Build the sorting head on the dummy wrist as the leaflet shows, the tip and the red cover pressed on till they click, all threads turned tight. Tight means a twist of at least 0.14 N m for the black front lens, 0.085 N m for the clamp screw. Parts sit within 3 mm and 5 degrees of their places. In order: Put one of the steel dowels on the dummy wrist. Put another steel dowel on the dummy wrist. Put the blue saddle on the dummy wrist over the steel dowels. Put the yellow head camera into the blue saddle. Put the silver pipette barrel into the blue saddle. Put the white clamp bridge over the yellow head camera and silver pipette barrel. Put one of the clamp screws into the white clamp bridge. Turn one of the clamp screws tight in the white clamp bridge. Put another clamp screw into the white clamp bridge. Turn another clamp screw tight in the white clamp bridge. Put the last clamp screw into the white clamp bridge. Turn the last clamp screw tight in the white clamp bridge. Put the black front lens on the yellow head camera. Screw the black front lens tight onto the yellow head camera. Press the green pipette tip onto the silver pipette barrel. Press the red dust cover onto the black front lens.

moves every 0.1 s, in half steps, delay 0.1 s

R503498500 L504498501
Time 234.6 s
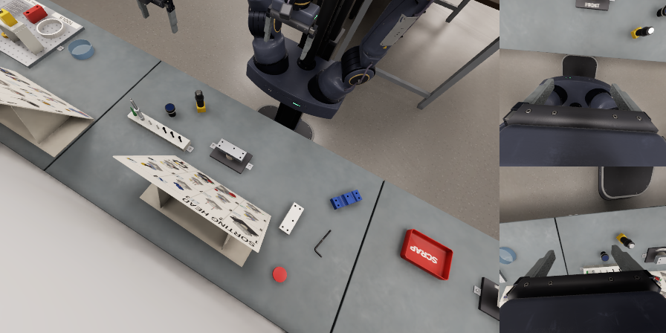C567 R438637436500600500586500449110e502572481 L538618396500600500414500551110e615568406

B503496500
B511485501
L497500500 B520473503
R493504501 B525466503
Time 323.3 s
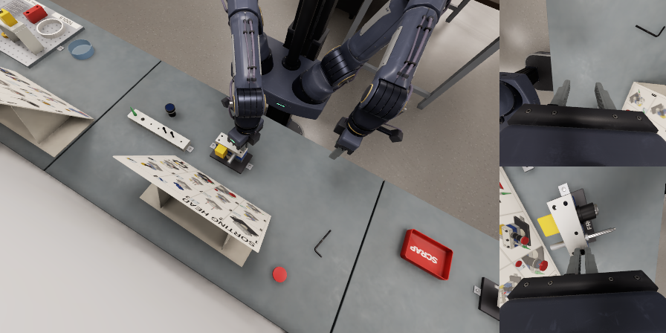C567 R512673341501600500582499557008e507587415 L582651331500600500450500413048e614570399

R497498500500622500500
R497498500500620500500
R497498500500622500500
R497498500499620501500
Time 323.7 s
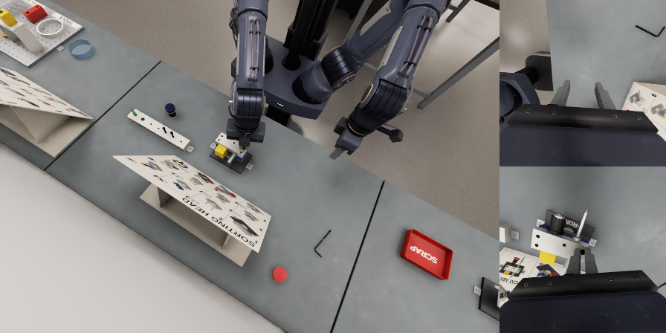C567 R512673341501600500598499482008e512587415 L582651331500600500450500413048e614570399

R497500500500622503500
R497500500500620500500e544510495
R497498500500620500500
R497498500499622501500
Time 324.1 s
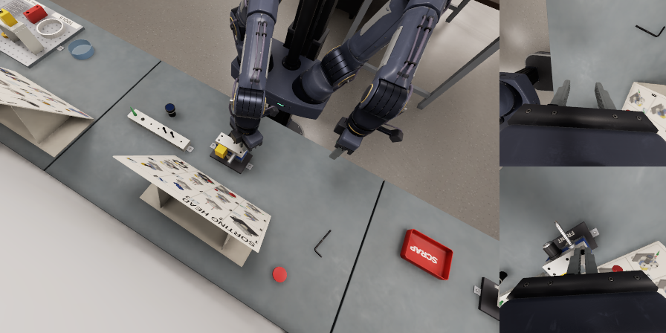C567 R512673341501600501538500407008e523588414 L582651331500600500450500413048e614570399

R497498500499624501500
R497500500499620501500
R496500501500622500500
R496500501500620500500
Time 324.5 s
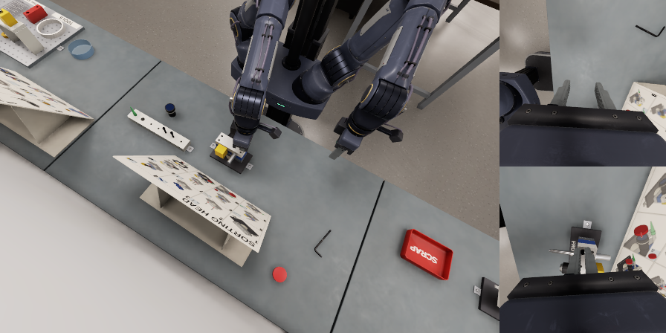C567 R512673341501600500451500413008e530591414 L582651331500600500450500413048e614570399

R496500501499622501500e542522494
R496498501500614503510
R499498501500570503508
R499498501499528501500
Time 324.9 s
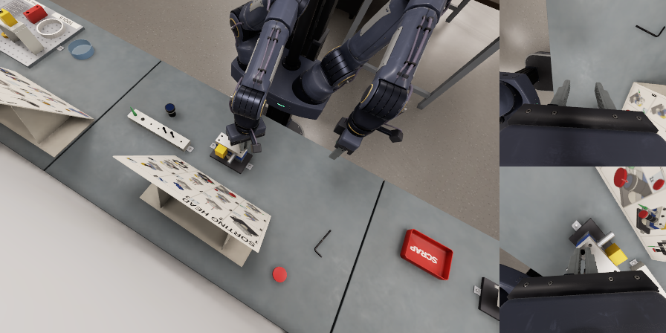C567 R512673341500600500402501478008e537594413 L582651331500600500450500413048e614570399

hold
R500500503
hold
hold
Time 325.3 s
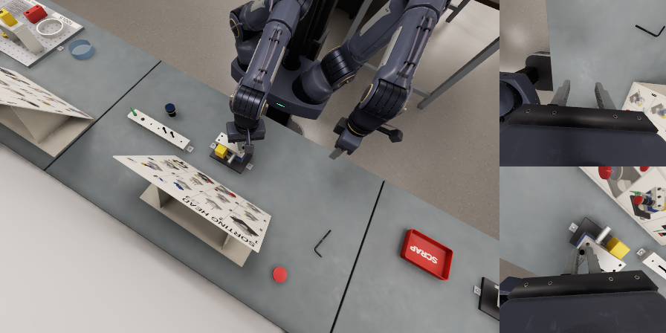C567 R512673341500600499401500483016e537594413 L582651331500600500450500413048e614570399

hold
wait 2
R500498503500450500500
R500498503500400500500
R497498503500378500500
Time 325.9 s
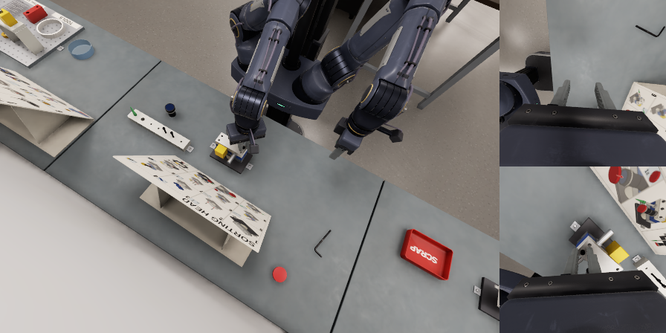C567 R512673341500600500414500449016e534593413 L582651331500600500450500413048e614570399

R497498503500380500500
R500498503500380500500e469488503
R500498503499378501500
R500498503499380501500
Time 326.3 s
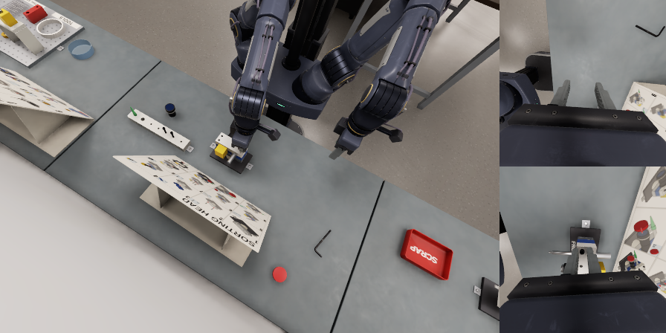C567 R512673341500600500486500401016e527589414 L582651331500600500450500413048e614570399

R497498503500380500500
R497498503500380500500
R500498503500378500500
R500498503500378500500
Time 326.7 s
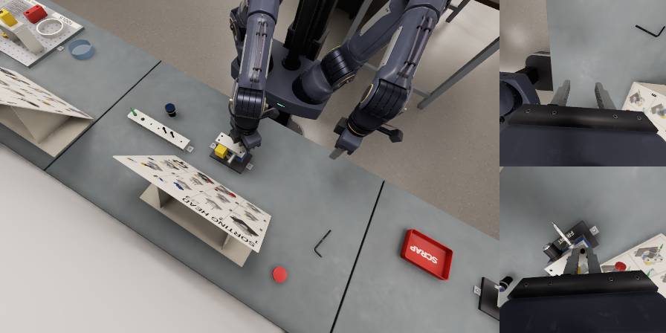C567 R512673341500600500568500427016e518587415 L582651331500600500450500413048e614570399

R500498503500378500500
R500498503500378500500e470498499
R500498503499380501500
R500500503499378501500
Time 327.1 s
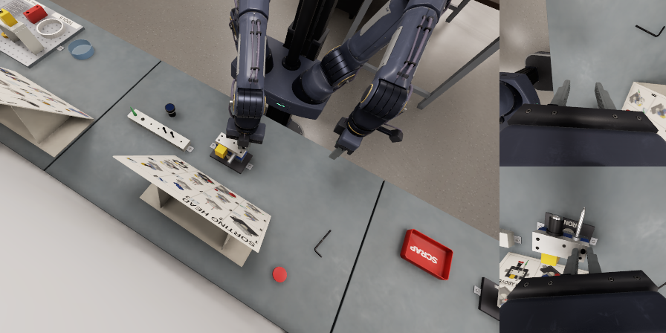C567 R512673341500600500600500508016e511587415 L582651331500600500450500413048e614570399

R497500503500380500500
R497498503500380500500
R500498503500378500500
R500498503500378500500
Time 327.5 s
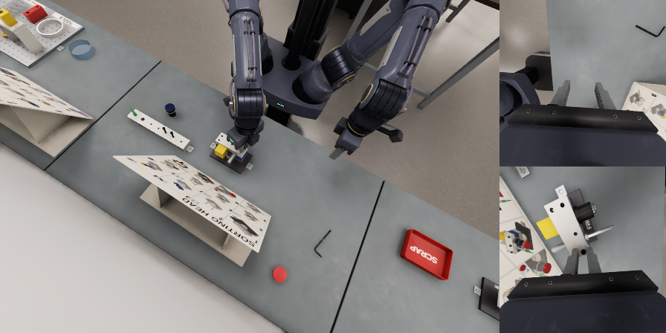C567 R512673341500600500555500583016e503587414 L582651331500600500450500413048e614570399

R500498503500380500500
R499498501499378501500
R500500503499378501500e475510497
R500500503500380500500
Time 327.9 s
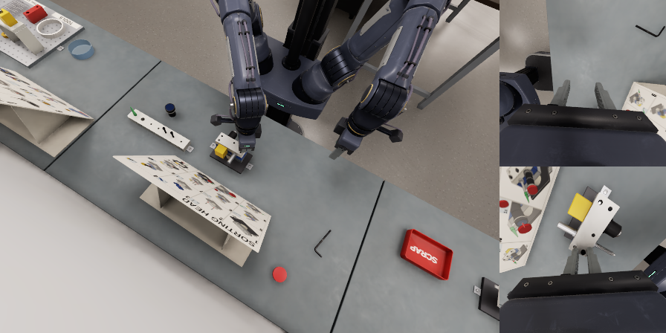C567 R511673341499600500470500596016e496589414 L582651331500600500450500413048e614570399

R500498503500378500500
R497498503500378500500
R500500503500378500500
R500500503500378500500
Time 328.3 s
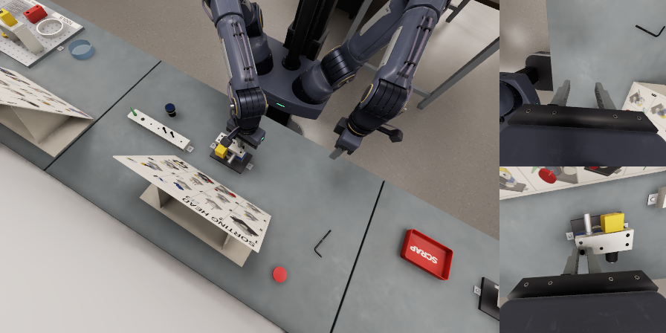C567 R512673341500600500406500535016e490592413 L582651331500600500450500413048e614570399

R500498503500390500484
R500498503499428499500
R500498503499472499500
hold
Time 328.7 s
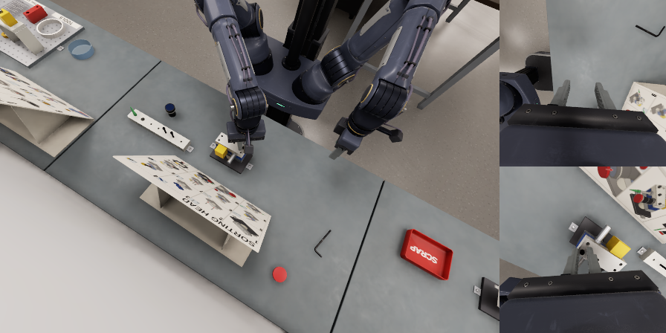C567 R512673341501600500402501483008e486594413 L582651331500600500450500413048e614570399

hold
hold
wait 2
R497498503500548500500
R497498503501596501500
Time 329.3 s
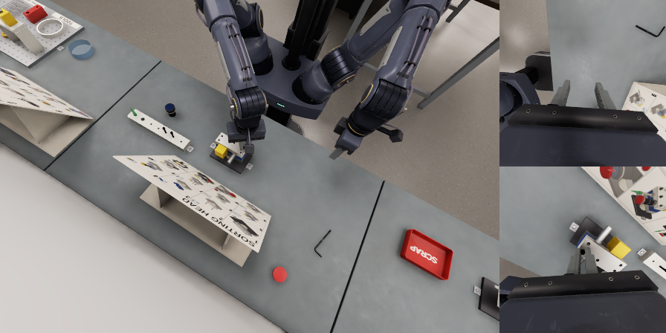C567 R512673341501600500401501487008e486594413 L582651331500600500450500413048e614570399

R497498503501614501500e534484503
R497498503500618500500
R497498503500620500500
R499498501500618500500
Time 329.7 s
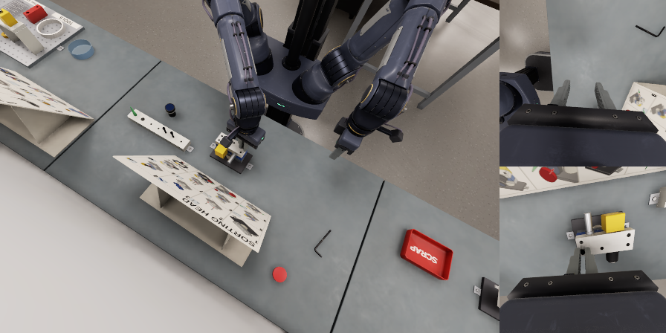C567 R512673341501600500432501573008e493591414 L582651331500600500450500413048e614570399

R499498501501616501500
R499498501501618501500
R499498501500618500500
R499498501499616501500
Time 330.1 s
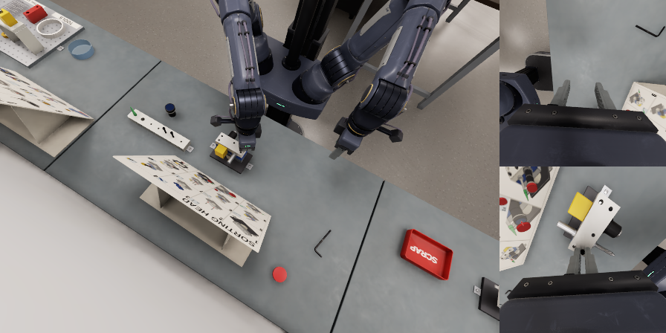C567 R512673341501600500512500599008e499589414 L582651331500600500450500413048e614570399

R499498501499616501500
R499498501500616500500e540494500
R499498501500620500500
R499498501500616500500
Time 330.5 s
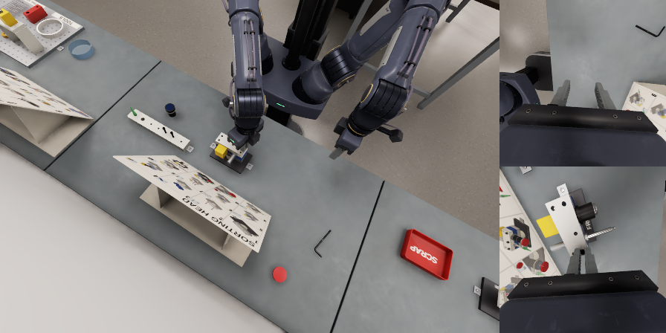C567 R512673341500600500577500564008e504587415 L582651331500600500450500413048e614570399

R497498500500616500500
R497498500500616500500
R497498500500616500500
R497498500499618501500
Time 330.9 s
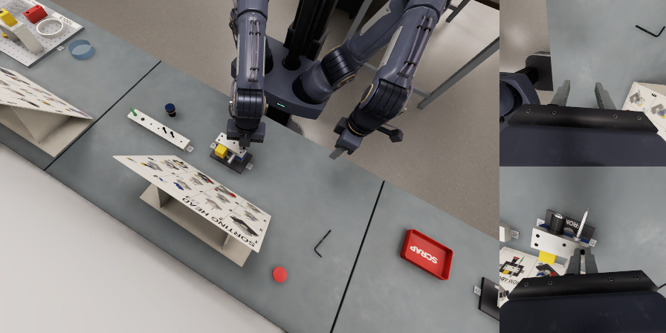C567 R512673341501600501596499472008e513587414 L582651331500600500450500413048e614570399

R497498500499616501500
R497498500499616501500e542506497
R497498500500616500500
R497498500500620500500
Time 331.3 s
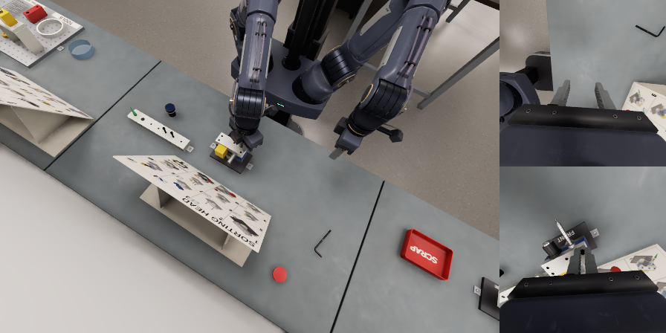C567 R512673341500600500551500414008e519588414 L582651331500600500450500413048e614570399

R497498500499618501500
R497498500499618501500
R497498500499616501500
R497498500499618501500e542518494
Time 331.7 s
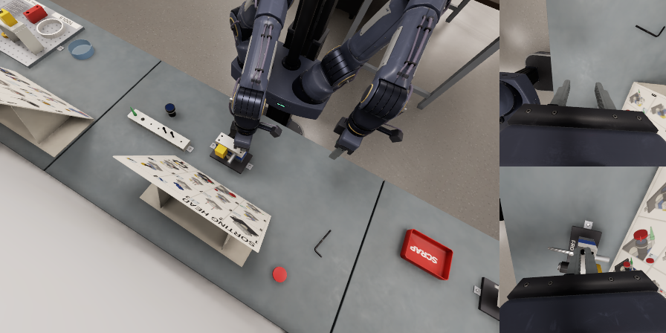C567 R512673341501600500468501405008e527589414 L582651331500600500450500413048e614570399

R497498500499620501500
R497498500499612501500
R497498500500580500500
R497498500500548500500
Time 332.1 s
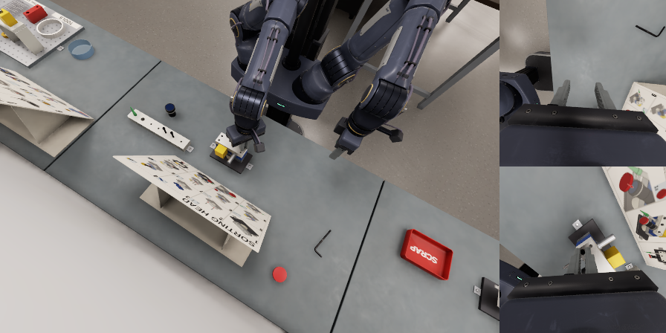C567 R512673341500600500408500460008e534593413 L582651331500600500450500413048e614570399

R499498501499532501500
R499498501499528501500
R499498501499528501500
R499498501500526500500
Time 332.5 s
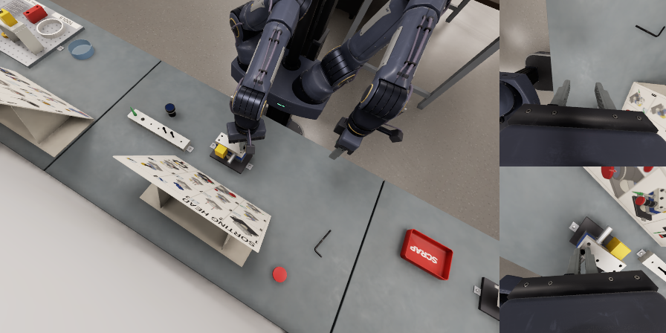C567 R512673341500600500401500483008e537594413 L582651331500600500450500413048e614570399

R499498501500520500500
R499498501500514500500
R499498501499510501500
R499498501499508501500
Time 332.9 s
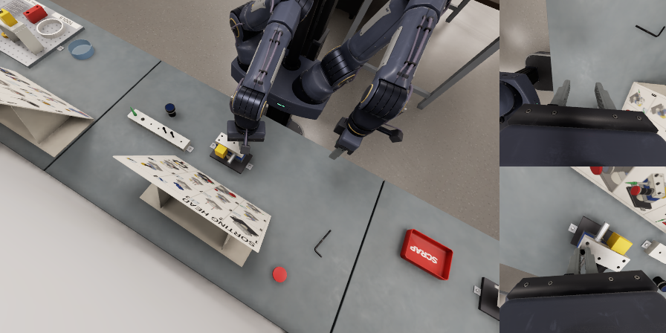C567 R512673341500600500400500498008e538595412 L582651331500600500450500413048e614570399

R499498501499508501500
R499498501500508500500
R499498501500510500500
R499498501500510500500
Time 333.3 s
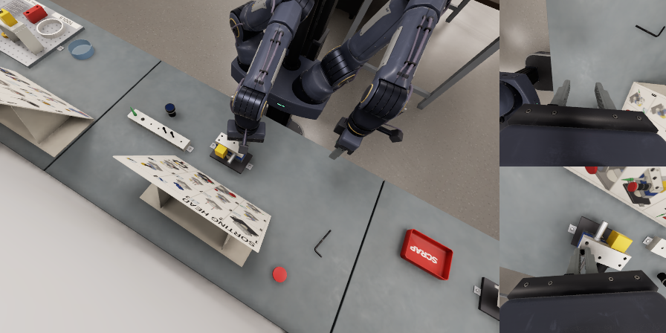C567 R512673341500600500400500504008e539595412 L582651331500600500450500413048e614570399

R499498501499510499500
R500498503500498500500
hold
hold
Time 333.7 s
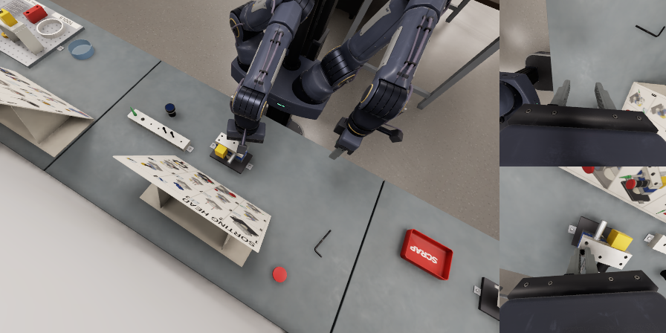C567 R512673341500600501400500506008e539596412 L582651331500600500450500413048e614570399

hold
hold
R500498503500514500500
R500498503500524500500
R500498503500520500500
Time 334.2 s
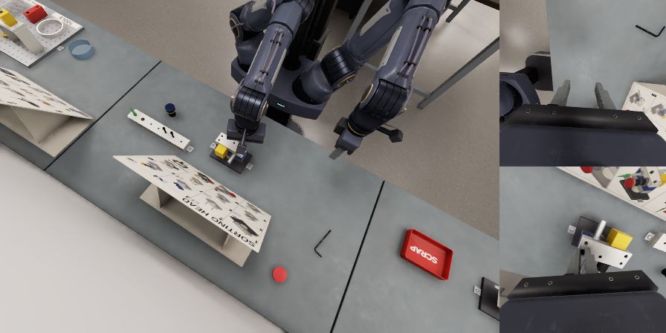C567 R512673341500600501401500512008e539596412 L582651331500600500450500413048e614570399

hold
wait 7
R500498503500500500510
R500498503500500500508
hold
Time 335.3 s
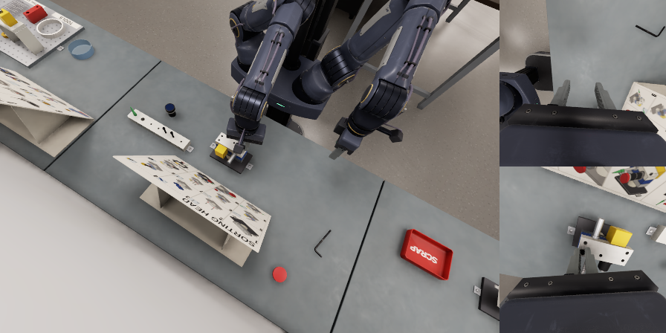C567 R512673341500600501402500517008e539596412 L582651331500600500450500413048e614570399

hold
hold
hold
R497496503
R497484503
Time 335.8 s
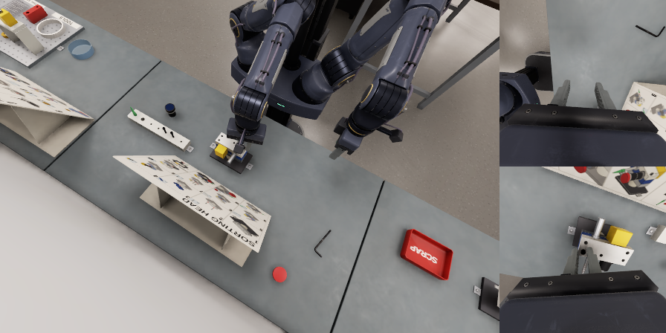C567 R512673341500600501402500517016e539596412 L582651331500600500450500413048e614570399

R496470504499496499508
R489468506499478499500
R480474509500456500500
R469482512500434500500
